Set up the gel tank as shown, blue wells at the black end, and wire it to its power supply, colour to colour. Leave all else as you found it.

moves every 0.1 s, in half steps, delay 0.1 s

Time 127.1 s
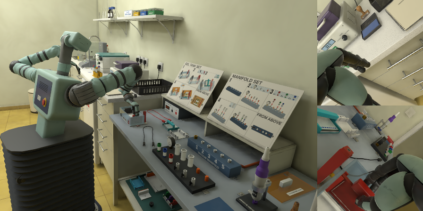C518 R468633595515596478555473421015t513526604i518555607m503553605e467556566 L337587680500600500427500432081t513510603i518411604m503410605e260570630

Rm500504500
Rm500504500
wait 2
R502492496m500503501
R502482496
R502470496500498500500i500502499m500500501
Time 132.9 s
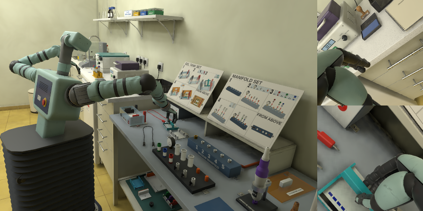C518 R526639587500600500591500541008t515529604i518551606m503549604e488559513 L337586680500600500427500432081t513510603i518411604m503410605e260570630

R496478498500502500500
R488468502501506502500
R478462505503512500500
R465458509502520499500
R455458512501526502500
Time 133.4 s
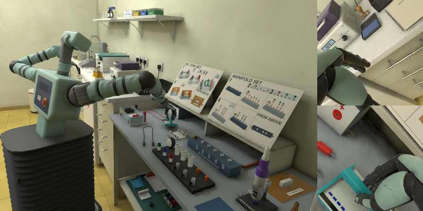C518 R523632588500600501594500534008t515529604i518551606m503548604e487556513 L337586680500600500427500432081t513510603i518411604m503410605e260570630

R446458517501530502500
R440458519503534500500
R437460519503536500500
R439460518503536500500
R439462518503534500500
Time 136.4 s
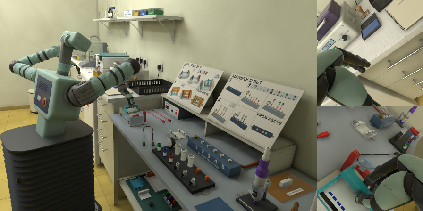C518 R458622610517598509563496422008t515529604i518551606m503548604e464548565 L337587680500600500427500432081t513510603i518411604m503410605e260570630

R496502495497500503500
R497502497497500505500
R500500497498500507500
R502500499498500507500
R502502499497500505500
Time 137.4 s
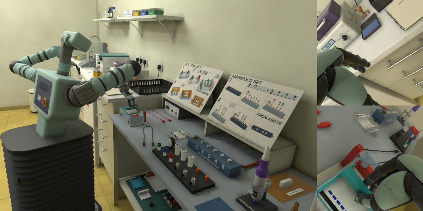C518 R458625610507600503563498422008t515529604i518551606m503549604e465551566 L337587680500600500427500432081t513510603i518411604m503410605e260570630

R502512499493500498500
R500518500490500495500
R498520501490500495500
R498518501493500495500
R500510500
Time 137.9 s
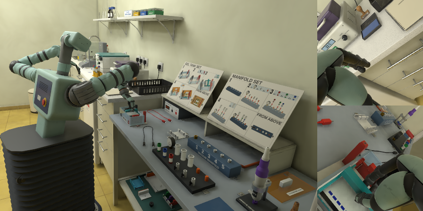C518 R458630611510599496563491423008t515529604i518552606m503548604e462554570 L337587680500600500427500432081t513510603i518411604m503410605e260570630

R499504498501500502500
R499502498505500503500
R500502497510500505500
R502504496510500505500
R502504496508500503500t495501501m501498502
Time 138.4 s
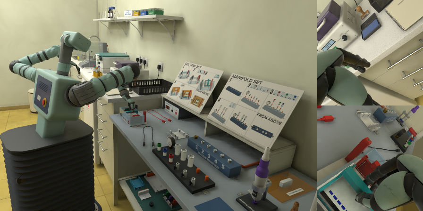C518 R459632610508600500563495422008t515530604i518552607m503549604e463555569 L337586679500600500427500432081t513510603i518411604m503410605e260570630

R500502497505500503500t494501501m502496502
Rt493502501m502495502
Rt494505500m502493499
Rt496509498m501492496
Rt498512496m500492494
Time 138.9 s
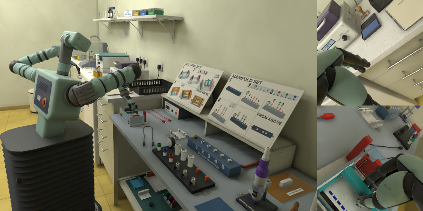C518 R459632610506600502563498422010t510528606i518552607m505549608e465556567 L337586680500600500427500432081t513510603i518411604m503410605e260570630

hold
R499500498t498505497
R499500498497498497500t498505496
R499498498495498497500t498505495
R497498500t499509494
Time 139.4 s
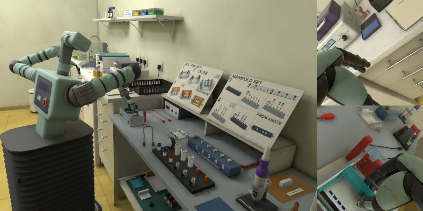C518 R459633610508600500563495422010t510526604i518551606m505548606e464556568 L337586680500600500427500432081t513510603i518411604m503410605e260570630

Rt500514494
Rt501517494m500495497
hold
hold
hold
hold
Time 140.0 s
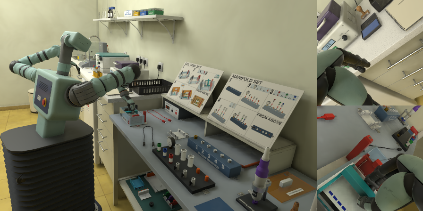C518 R459633610508600500563495423010t510528603i518551606m506549605e464556569 L337587680500600500427500432081t513510603i518411604m503410605e260570630

R500496494
hold
hold
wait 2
R500498494
R500498494499500498500
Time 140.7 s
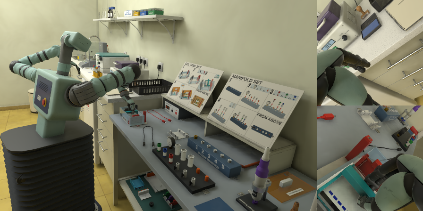C518 R459633610508600500563495423010t511528603i518551606m506549605e464556568 L337587680500600500427500432081t513510603i518411604m503410605e260570630

hold
R500498497496502498500
R499500498492502497500
R497500500492500497500
R497500500495502497500
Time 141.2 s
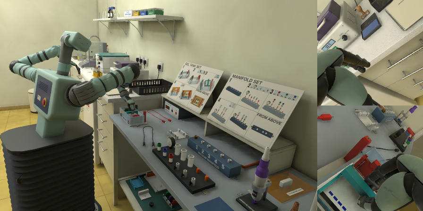C518 R459633610510599495562490422009t510528603i518551606m506549605e462556571 L337587680500600500427500432081t513510603i518411604m503410605e260570630

hold
hold
hold
R500498497498500501500
R500498497497502500500
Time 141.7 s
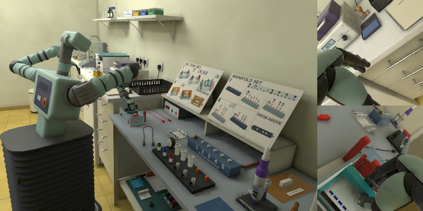C518 R459633610511599493561488422009t511528603i518551606m506549605e461556572 L337587680500600500427500432081t513510603i518411604m503410605e260570630

hold
R499500498499500498500
R499498498497500500500
hold
hold
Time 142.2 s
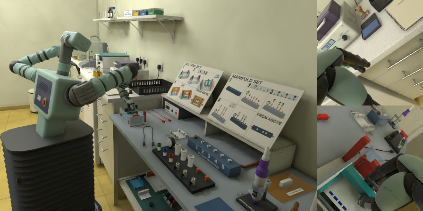C518 R459634610511599490560486421009t510528603i518551606m506550606e460557573 L337587680500600500427500432081t513510603i518411604m503410605e260570630

Rt500511496i500495498m500495497
Rt500504499i500498499m500498499
Rt500499500i500501500m500501500
Rt500499500i500501500m500501500
Rt500498500i500502500m500502500
R500498497t500498500i500502500m500502500
Rt500494500i500506500m500506500
Rt501494501m499506500
Rt502496501i499503499m498504500
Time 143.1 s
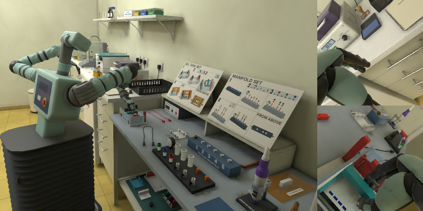C518 R459634610511599491560486421017t511525603i519555606m506553606e460557573 L337587680500600500427500432081t513510603i518411604m503410605e260570630

Rt502499501
hold
R499494498m499500500
R499488498
R499480496
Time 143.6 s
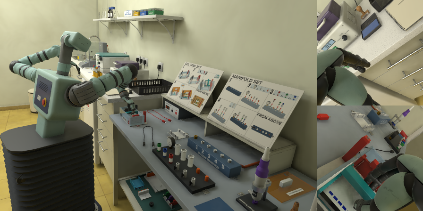C518 R458633610511599490560486421024t512521604i518558605m504557606e459556573 L337587680500600500427500432081t513510603i518411604m503410605e260570630

R499472496
R500466497
R500462497
R500468497e496486498
R500476497e500494497
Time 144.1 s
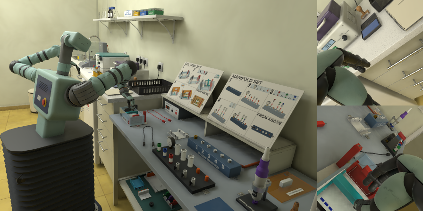C518 R458625610511599491560486421024t512521604i518558605m504557606e459550571 L337587680500600500427500432081t513510603i518411604m503410605e260570630

R500486497
R500494497
hold
hold
hold
R496500498503502503500
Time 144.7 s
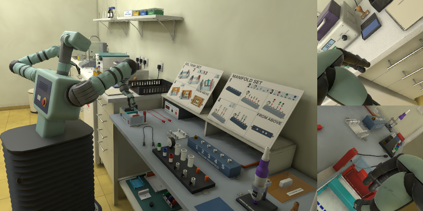C518 R458623610511599491560486421024t512521604i518558605m504557606e459550571 L337587680500600500427500432081t513510603i518411604m503410605e260570630

R489506499503504510500
R480512501506506519500e510512497
R471516503509508526500e512512495
R463516506513510534500e522520489
R454514510517516541500e527524485
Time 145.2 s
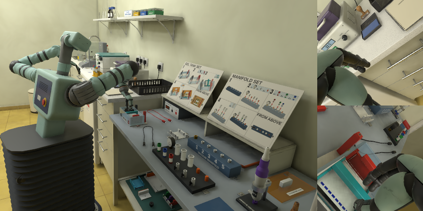C518 R451627612491600498556503417024t513521604i518558605m504557606e463553569 L337586680500600500427500432081t513510603i518411604m503410605e260570630

R445512515519522550500e530528483
R439502523524526556500e535530476
R434492533528534563500m500502501e539540472
R423472539527544572500i496495499m500501500e541548468
R417446544528552579500i490488499e541552462
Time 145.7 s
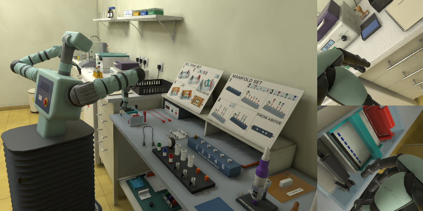C518 R439627621451583525525541412030t513521604i530569606m504557606e470559564 L339587680500600500427500432081t513510603i518411604m503410605e260570630

R424418549527562584500i482482499e543558455
R443390556524572593500i474474499e542564451
R494512481496488480500t500494500i475475500m500506500e489498518 B500500500
Ri498501499
Ri502510501
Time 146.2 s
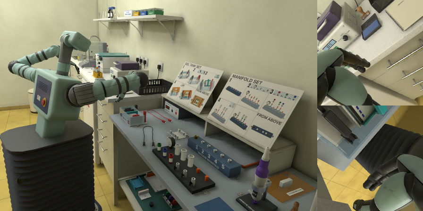C518 R431619627438564546496556417025t513519604i515553604m504561606e477565557 L335586678501600501427501432081t513510603i518411604m503410605e259571629

hold
hold
R498474494t500498500i501503501m500501500
R493452495
R496432495t500499500
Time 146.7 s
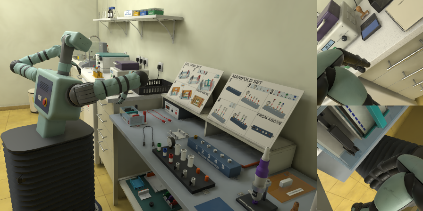C518 R433616628439565545496555417037t512514604i518564606m504564606e476562557 L337586680500600500427500432081t513510603i518411604m503410605e260570630

R500416497
R502404499
R500398497
R499400496
R499408496
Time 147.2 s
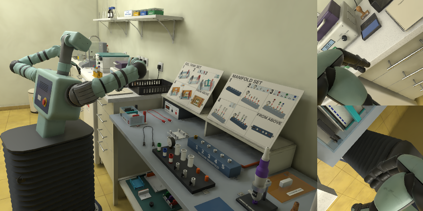C518 R434590628439565545496555416038t512514604i518564606m504565606e472549556 L337587680500600500427500432081t513510603i518411604m503410605e260570630

R499426498
R499448498
R500472497
hold
hold
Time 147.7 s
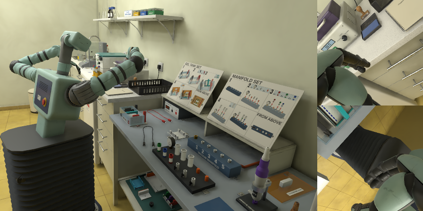C518 R434579628438565545496555416038t512514604i518564606m504565606e469543556 L337587680500600500427500432081t513510603i518411604m503410605e260570630

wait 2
R494496500501502502500
R490494503504504507500e499498498
R485490507508508512500e503502500
R480486514510514518500e505502496
R474480519511518525500e507508496
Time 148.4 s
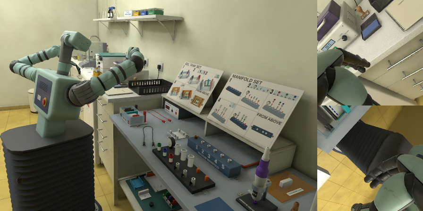C518 R431577630437559550488557419038t512514604i518564606m504565606e470543555 L337587680500600500427500432081t513510603i518411604m503410605e260570630

R471470525510524531500e509510495
R469462532510532539500e510510494
R469452534509538548500e515514487
R474440538505546556500e518518487
R487430543499552564500e515514484
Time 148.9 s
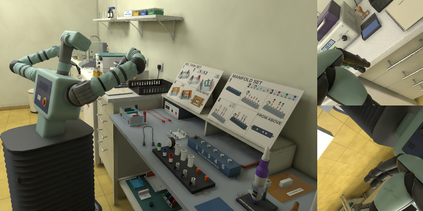C518 R423569639438535570452554431038t512514604i518564606m504565606e472545553 L337587680500600500427500432081t513510603i518411604m503410605e260570630

R500424547493558572500e514514483
R517422548484562580500e520520483
R539428546476566586500e521522482
R563440543467568591500e522522479
R586458540460568595500e520522478
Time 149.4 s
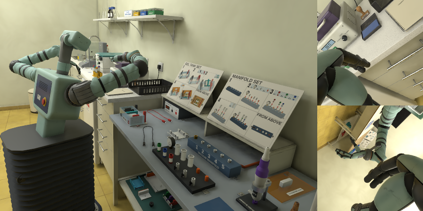C518 R426549654471513595404496471038t512514604i518564606m504565606e476548548 L337587680500600500427500432081t513510603i518411604m503410605e260570630

R601480532457570592500e517516477
R613500522456574584500
R624522507456576572500e512504477
R630538489454576557500e509498477
R632546469453576543500e503490476 Le501494502
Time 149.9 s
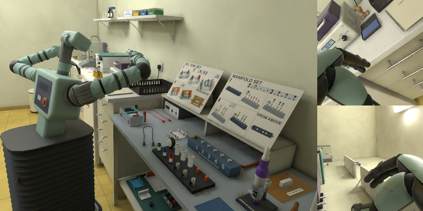C518 R460549661518551584451430552038t512514604i518564606m504565606e480549541 L337587680500600500427500432081t513510603i518411604m503410605e260570630

R626548448452574530500e501482476
R617548427450568522500e498476476
R601540412449562517500e495472475
R580534400448554513500e496478480
R561528396449546512500e496480483
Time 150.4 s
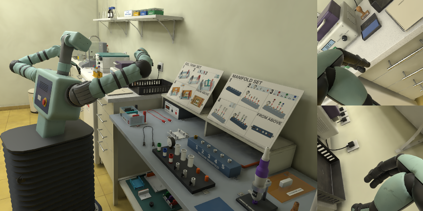C518 R492564642539586533514459590038t512514604i518564606m504565606e480544533 L337587680500600500427500432081t513510603i518411604m503410605e260570630

R547520397452540512500e494480484
R533514403454532510500e492480491
R524508411458526509500e494484490
R516502420462520508500e495488491
R510498431468516506500e496492493
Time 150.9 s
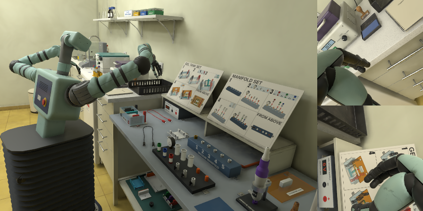C518 R502569615533593484544500590038t512514604i518564606m504565606e479539528 L337587680500600500427500432081t513510603i518411604m503410605e260570630

R506496445475512505500
R503494458481508503500
R502494472487504503500
R503496485
hold
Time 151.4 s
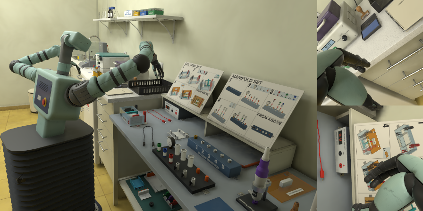C518 R503569604527590465550517585038t512514604i518564606m504565606e479538526 L337587680500600500427500432081t513510603i518411604m503410605e260570630

hold
hold
B500499500
B500494500
B500488499
